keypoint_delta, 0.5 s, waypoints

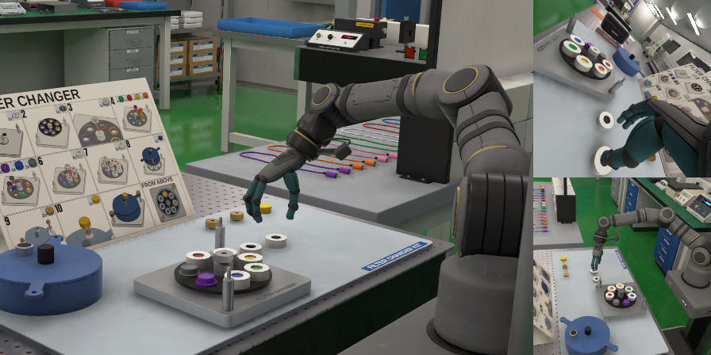R 31 460 1478, 0 100 -1, -95 0 -32, 46, tips 13 10 104, 20 68 105, 5 68 105. Base. Camera 537, 1 26 97, 100 -4 0

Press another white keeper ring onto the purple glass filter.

R505512525497499502507500501t500500500i500500500m500500500 B500501500
